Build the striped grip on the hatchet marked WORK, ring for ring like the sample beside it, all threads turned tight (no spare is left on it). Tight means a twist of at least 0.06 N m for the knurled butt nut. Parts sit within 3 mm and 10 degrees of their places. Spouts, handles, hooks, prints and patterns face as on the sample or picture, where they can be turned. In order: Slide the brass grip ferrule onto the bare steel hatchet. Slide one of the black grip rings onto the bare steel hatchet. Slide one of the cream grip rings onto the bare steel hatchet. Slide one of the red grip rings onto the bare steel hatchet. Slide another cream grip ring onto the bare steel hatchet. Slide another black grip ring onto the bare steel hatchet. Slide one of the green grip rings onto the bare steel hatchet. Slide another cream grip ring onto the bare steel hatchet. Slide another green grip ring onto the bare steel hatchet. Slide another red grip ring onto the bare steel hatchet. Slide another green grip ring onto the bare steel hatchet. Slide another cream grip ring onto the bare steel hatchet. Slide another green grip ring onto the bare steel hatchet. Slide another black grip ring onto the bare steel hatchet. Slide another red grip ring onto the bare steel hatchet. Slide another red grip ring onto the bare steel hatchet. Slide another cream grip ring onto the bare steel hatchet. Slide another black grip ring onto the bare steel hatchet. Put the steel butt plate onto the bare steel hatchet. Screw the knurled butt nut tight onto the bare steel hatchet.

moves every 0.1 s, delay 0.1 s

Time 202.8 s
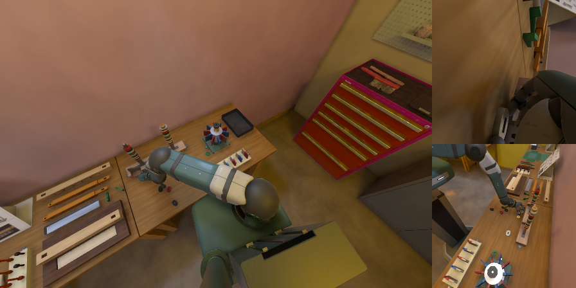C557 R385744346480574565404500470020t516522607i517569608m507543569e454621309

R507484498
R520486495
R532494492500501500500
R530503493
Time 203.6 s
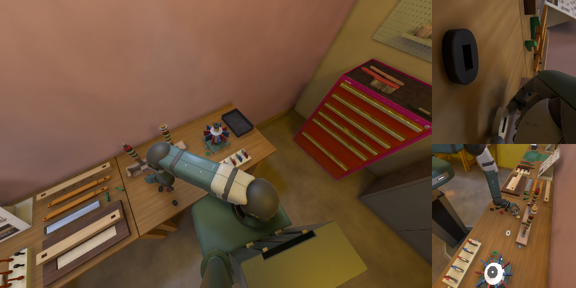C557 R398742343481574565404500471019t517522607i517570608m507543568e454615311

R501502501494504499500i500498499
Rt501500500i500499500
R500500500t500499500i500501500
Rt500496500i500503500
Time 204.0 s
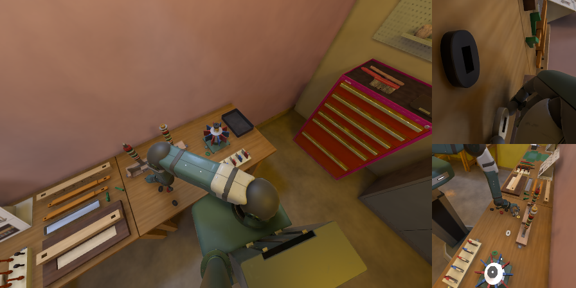C557 R398744343484577562403500475020t517522607i517570608m507543568e454616311

Rt499495500i500505499
Rt498493501i499507500m500500503
Rt499495501i499505500m500500504
Rt500498500m500500504
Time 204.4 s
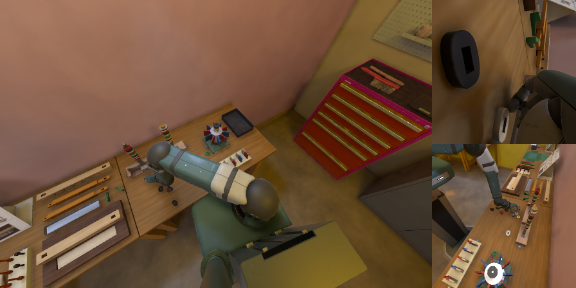C557 R398744343484577562403500475029t515516607i516576608m507543570e454616311

Rm500500503
Rt501500500
Rt501500500
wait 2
R500500501494504498500t501502499i500499500
R500500501487509497500
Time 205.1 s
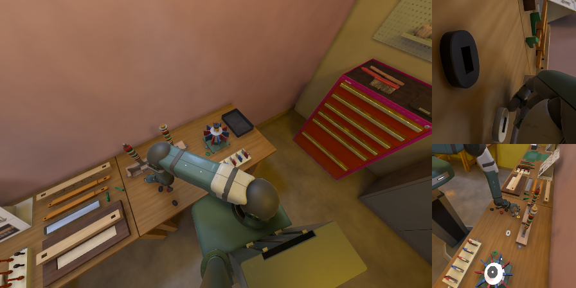C557 R398744343484577562403500475031t515515607i516578608m507543574e454616311

R500499501480517497500
R500498501475523498500t501504500i501495500
R500498502472529500500t500502500i500498500
R500499502472532503500t500503499i500498499m500500498
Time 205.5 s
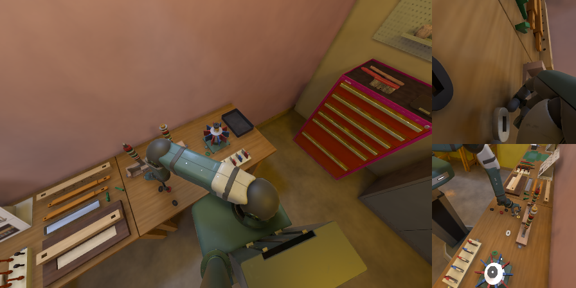C557 R399744342496589545400499493028t516517607i516577608m507543574e455612312

R500501501473535506500t500500499i500499500m500500501
R501501501475535509500t500501500i500497500m500500499
R501501501478533511500t500499500i500499500m500500501
R501502500482529512500t500501500i500498499m500500499
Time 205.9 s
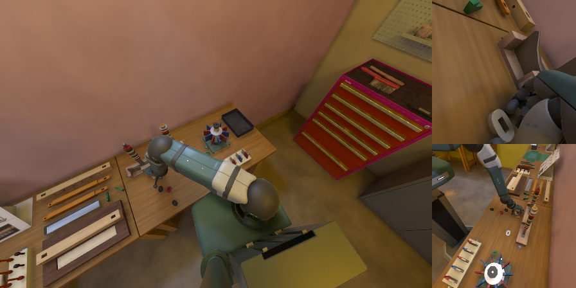C557 R399745341500600502411500546023t516520606i517573607m507543573e456611315

R501502500487522510500t501503500i501495500m500500501
R501501501492514507500
R501500501496507504500t500503501i500496501
Rt500504500i500495500
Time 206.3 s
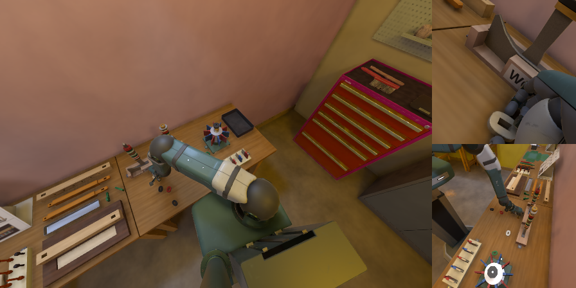C557 R399745341484597484431500572019t517522606i517569607m507543574e457612316

Rt500504500i500495500
Rt501504500i501495500
Rt500499500i500499500
Rt500500499i500499499m500500498
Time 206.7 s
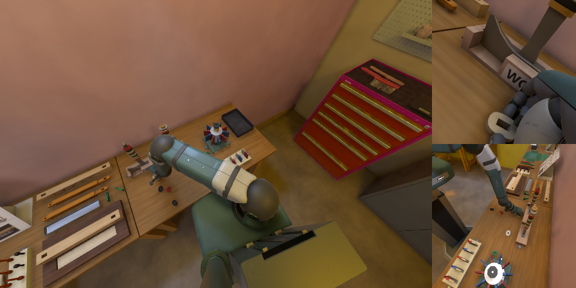C557 R399745341482597483432500574014t517525607i518564608m507543574e457612316

Rm500500497
Rt500503500i500497499m500500497
R500500500500501501500t500503500m500500497
R500500500497505503500
R501501500495510506500m500501498
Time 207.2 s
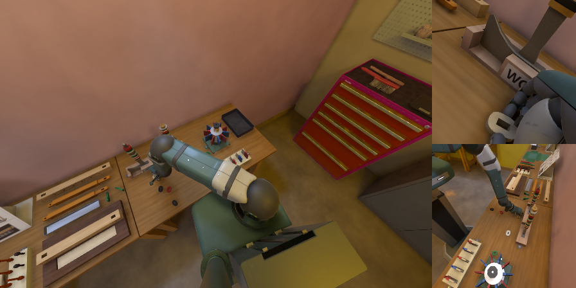C557 R399745341481597483433500574013t517526607i517564608m507543571e457612316

R501502500492514511500
R501502500491517514500
R501502500491515513500
R501500500494511510500
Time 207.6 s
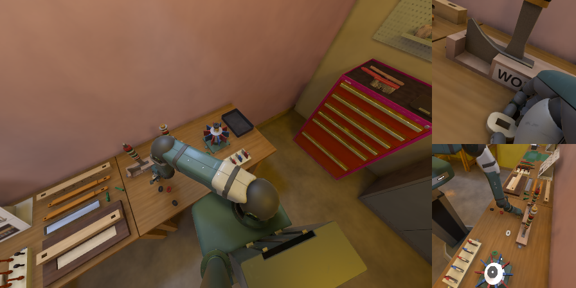C557 R398745341464591479448500585013t517526606i517565608m507544569e457614316

R501490500497506506500
R499475501499502502500
R496458504500500499500
R494446507501499498500
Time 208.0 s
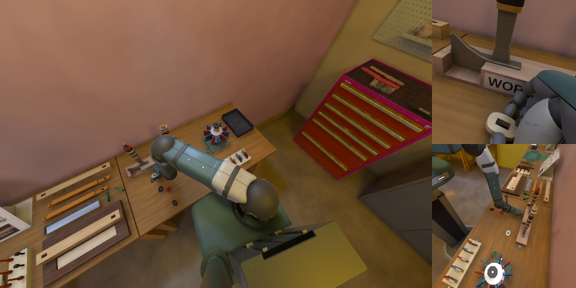C557 R398740341454586478457500590013t517526607i517565608m507544569e457611317

R493441509501499498500
R492440509501499498500
R492440508501499498500
R492439508501499498500
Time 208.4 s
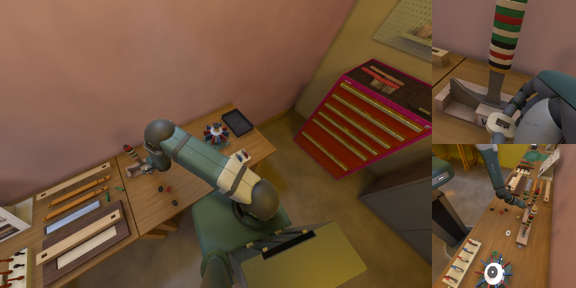C557 R395716344456587478456500590013t517526607i517565608m507544569e460589316

R492440509501499498500
R492440510501499498500
R491440511501499498500
R489442513501499498500
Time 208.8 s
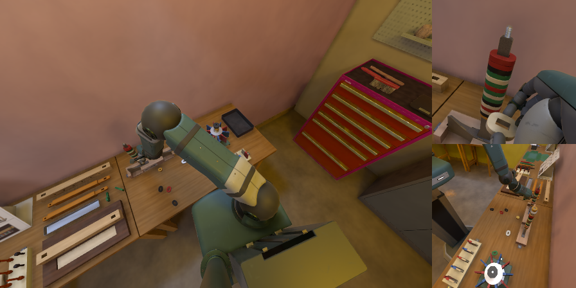C557 R393694348458588479454500589013t517526607i517565608m507544569e468570312

R484449521501499498500
R479460528501500498500
R479476529501501498500
R483490525
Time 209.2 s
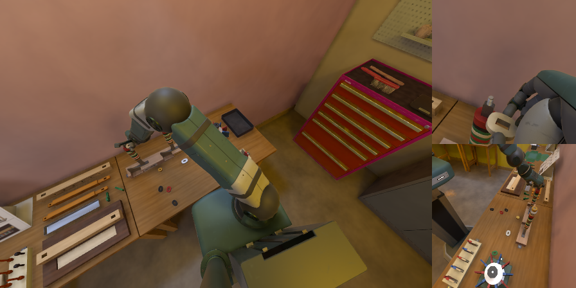C557 R386669357462590480454500589013t517526607i517565608m507544569e474561310

R491498514
R497499505
hold
hold
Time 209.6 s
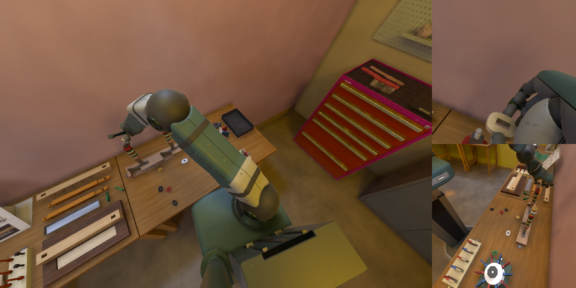C557 R381666364463591481454500589013t517526607i517565608m507544569e473563312

R496501495500498499500
R492502490501496498500
R490502488501495498500
R491502490501496498500
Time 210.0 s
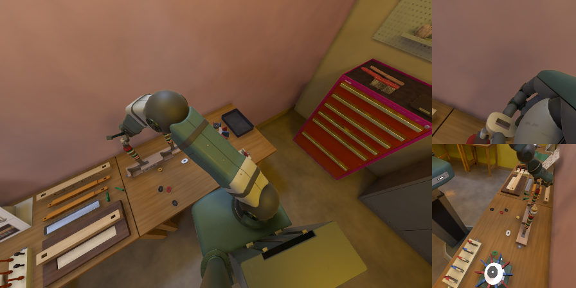C557 R380667361464591480452500588013t517526607i517565608m507544569e472564311

R495502494
R498503497500499500500
R500503499
R500503500
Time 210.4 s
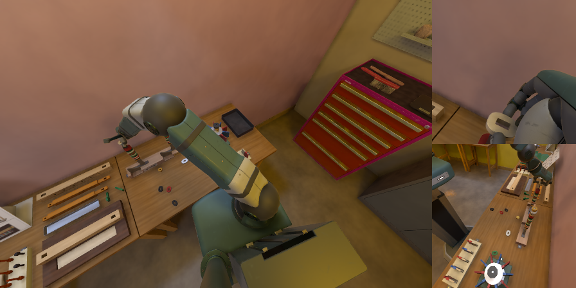C557 R378668359467592480449500586013t517526607i517565608m507544569e471565311

R501504500
R501506500
R500509500500499499500
R500511500501499499500
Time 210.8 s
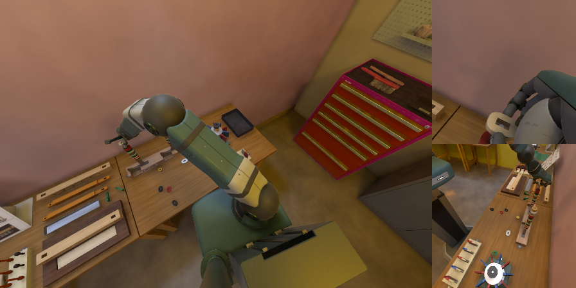C557 R378670359467592480448500586013t517526607i517565608m507544569e470566311

R500512500501499499500
R500514500
R500515501
R500514501
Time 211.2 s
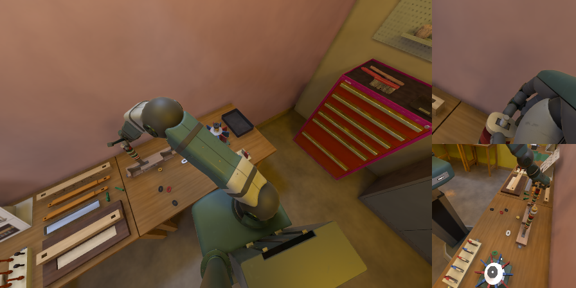C557 R378675359468593480447500585013t517526607i517565608m507544569e469569312

R501509500
R500503500
hold
R500502500
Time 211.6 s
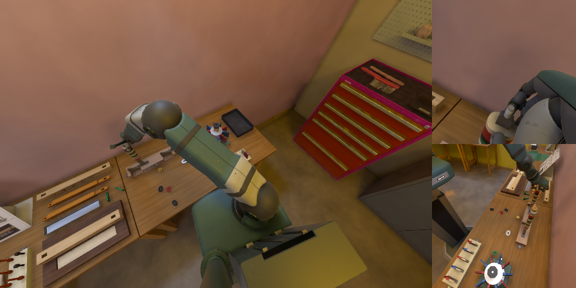C557 R377679359468593480447500585013t518526606i517565608m507544569e467572313

R500502500500499500500t499500500
R500502500501499499500i500499500
R500501500t500499500i500501500
R500501500500499499500t500497500i500503500
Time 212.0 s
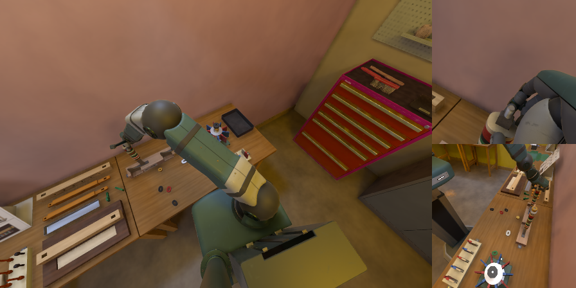C557 R377679359469593480446500584014t518526606i517565608m507544569e467572313

R502500501501499499500t500499500i500501500
R511499506500502500500t499497500i499502500
R521498510499505501500t499492501i499510500m500500501
R529507500498506503500t498492501i499511499m500499503
